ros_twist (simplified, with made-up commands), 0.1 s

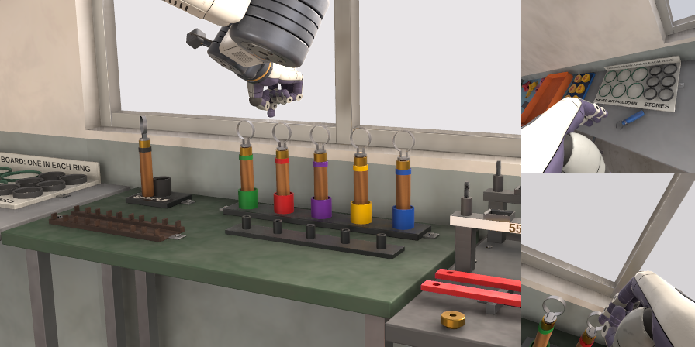R 481 -623 1007, 43 -12 -89, 56 -74 37, 0, tips 21 44 80, 17 48 124, 6 44 74, -10 40 66, -22 38 60. L 609 -5 1147, 0 0 -100, -100 0 0, 96, tips 15 12 123, 21 -106 124, 4 -106 125, -13 -107 122, -28 -104 102. Base. Camera -955 -277 1220, 95 -21 -22, -23 -97 -3

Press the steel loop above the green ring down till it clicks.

right_twist: {linear: {x: 0.120, y: 0.050, z: 0.003}, angular: {x: -0.10, y: 0.48, z: 0.48}}
right_gripper: {position: 0.000}
right_thumb: {thumb_x: 0.000, thumb_y: 0.000, thumb_z: 0.000}
right_index: {index_x: 0.000, index_y: 0.000, index_z: 0.000}
right_middle: {middle_x: 0.000, middle_y: 0.000, middle_z: 0.000}
right_ring: {ring_x: 0.000, ring_y: 0.000, ring_z: 0.000}
right_little: {little_x: 0.000, little_y: 0.000, little_z: 0.000}
left_twist: {linear: {x: 0.000, y: 0.000, z: 0.000}, angular: {x: 0.00, y: 0.00, z: 0.00}}
left_gripper: {position: 0.096}
left_thumb: {thumb_x: 0.000, thumb_y: 0.000, thumb_z: 0.000}
left_index: {index_x: 0.000, index_y: 0.000, index_z: 0.000}
left_middle: {middle_x: 0.000, middle_y: 0.000, middle_z: 0.000}
left_ring: {ring_x: 0.000, ring_y: 0.000, ring_z: 0.000}
left_little: {little_x: 0.000, little_y: 0.000, little_z: 0.000}
cmd_vel: {linear: {x: 0.000, y: 0.000}, angular: {z: 0.00}}
